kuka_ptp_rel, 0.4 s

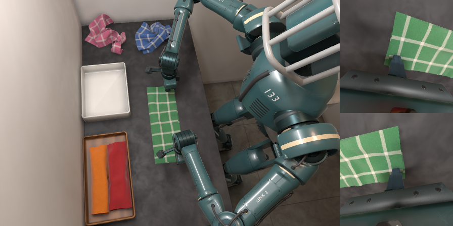R joints 84 55 -111 119 76 -68 66, 366 -215 15, -1 3 -100, 1 -100 -3, 0. L joints 72 36 -95 114 -111 79 81, 370 96 15, 1 -4 -100, 1 -100 4, 0. Torso joints 323. Camera 511 372 1063, -12 -40 -91, -99 15 6

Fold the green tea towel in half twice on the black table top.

R: PTP_REL {A1 0.01, A2 0.74, A3 -0.02, A4 0.10, A5 0.01, A6 0.04, A7 -0.65}
L: PTP_REL {A1 0.08, A2 0.77, A3 0.07, A4 0.43, A5 0.11, A6 -0.01, A7 -0.37}
